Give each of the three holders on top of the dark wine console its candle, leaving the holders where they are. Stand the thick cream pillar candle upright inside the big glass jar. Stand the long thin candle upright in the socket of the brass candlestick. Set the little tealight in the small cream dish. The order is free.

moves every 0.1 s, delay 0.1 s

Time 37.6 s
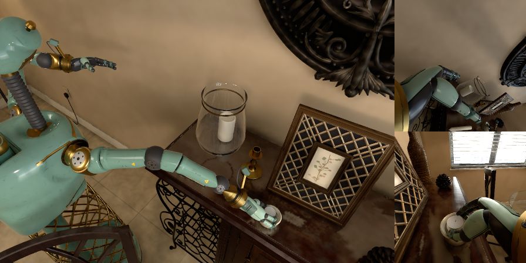C545 R557695357565570529543497410038t513516604i518565606m504568604e467651376 L415623456586503449453468418081t513510603i518411604m503411605e318629479

R498500498t498489500m497510501
R498493499t498488500m497511501
R498485499t498490499m497510500
R497477500499498500500t500499500i500501500m500503500
R494474503496495500500t501504500m502497500
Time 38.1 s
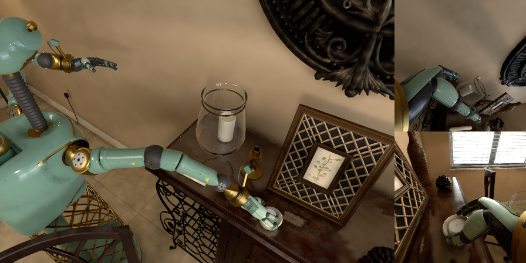C545 R558690356564571529544497410056t511504604i518566606m501580605e466647375 L416623456586503449453468418081t513510603i518411604m503411605e318630479

R489481508492492499500t501506500m502488500
R485490513488489498500m501488500
R482496515487488498500t500504500m500495500
R481498515487487499500t500501500i499499500
R480499515487487500500t501508499i499494499m500499499
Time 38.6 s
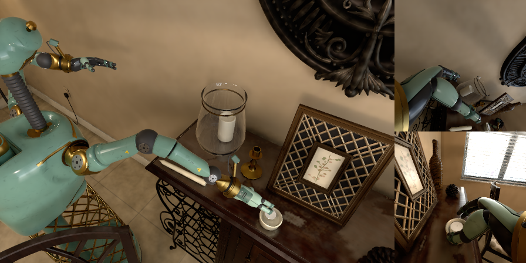C545 R550684363560575526560478423045t512511604i518567606m503569605e461635382 L415623456586503449453468418081t513510603i518411604m503411605e317630479

R480500515487487501500t500501500i499500500m500497500e493491522
R479500515487487501500t500507499i500496499m500496499e493493522
R478500515488487501500t500498500i500503500m500499500e493493518
R478499515488487501500
R478500515488486502500
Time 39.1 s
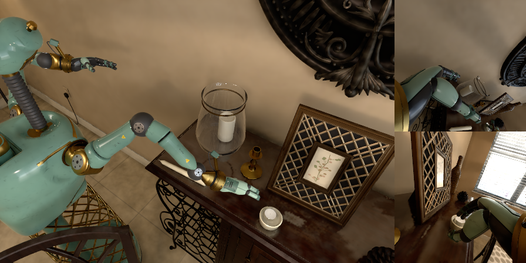C545 R539685371554582521577463448039t513514604i517565605m503566605e456630393 L415623456586503449453468418081t513510603i518411604m503411605e317630479

R478500514488486502500
R479500514488486502500
R479500515488486503500
R478501515489486503500
R477501514489486503500
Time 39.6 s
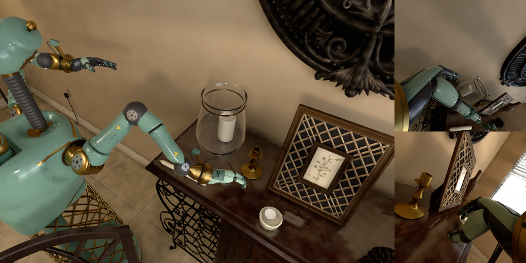C545 R528685379545588515588458479041t513513604i517566605m503567605e451626400 L415623456586503449453468418081t513510603i518411604m503411605e318629479

R477501513489486503500
R478501513490485503500
R478501513490485503500
R478501513490485503500e490497510
R478501513490485504500
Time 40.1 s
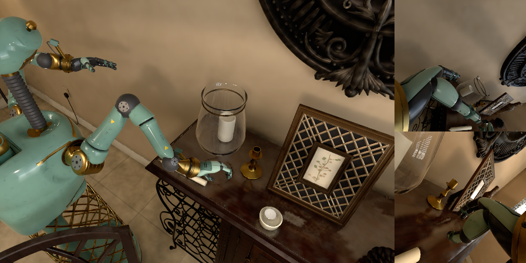C545 R516686386538592508591462513041t513513604i517566605m503567605e445623404 L415623456586503449453468418081t513510603i518411604m503411605e318629479

R478501513490485504500
R478502512490485503500
R477502512490485503500
R478502512491484504500
R478502511491484504500
